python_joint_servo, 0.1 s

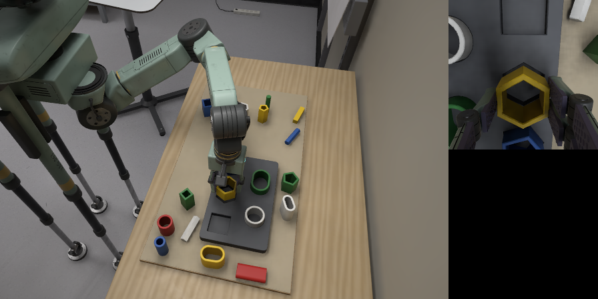R joints -36 112 79 106 66 94 20, 653 -164 81, 0 -1 -100, -100 4 0, 51. Torso joints 587. Base. Camera 724 -618 820, -10 61 -79, 98 17 0
arm.servo_j([-0.636, 1.955, 1.379, 1.843, 1.144, 1.634, 0.349])
arm.gripper.move(0.051)
torso.move(0.587)
base.move(0.000, 0.000, 0.000)

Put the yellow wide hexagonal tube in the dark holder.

arm.servo_j([-0.636, 1.953, 1.382, 1.845, 1.147, 1.631, 0.348])
arm.gripper.move(0.041)
